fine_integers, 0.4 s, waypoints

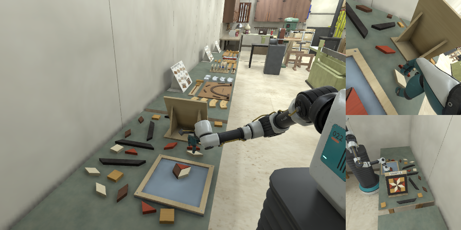R 320 -585 81, 1 -7 -100, 10 -99 7, 46, tips 15 17 124, 24 77 125, 7 77 125, -10 40 66, -22 40 59. Base. Camera 482 371 745, -5 -90 -43, -100 4 1
32015,-58533,8060,30713,1605,63,4552,1513,1657,12439,2384,7735,12530,652,7681,12539,-960,4003,6618,-2173,3952,5905,0,0,0

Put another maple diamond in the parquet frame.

30553,-62296,7485,31378,209,-15,4577,1530,1666,12439,2381,7739,12528,649,7661,12536,-960,4006,6631,-2162,3952,5909,-6,4,1
